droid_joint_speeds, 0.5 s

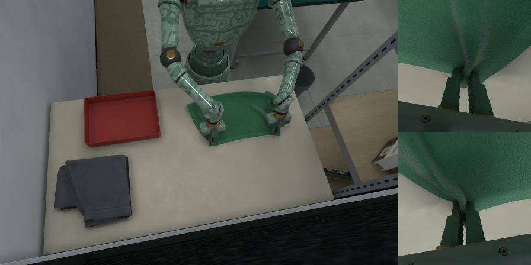R joints 84 15 -92 52 -133 69 25, 696 -144 18, 38 1 -93, -1 100 1, 6. L joints 72 16 -62 53 68 -83 -123, 697 183 19, 37 2 -93, 0 100 2, 12. Torso joints 273. Base. Camera 1070 -346 1136, -36 12 -93, 18 98 6

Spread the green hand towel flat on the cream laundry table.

[0.00, 0.03, 0.00, 0.01, 0.01, -0.01, -0.02, 0.85, -0.01, 0.03, 0.01, 0.02, 0.01, 0.01, -0.04, 0.75, 0.000, 0.000, 0.000, 0.000]
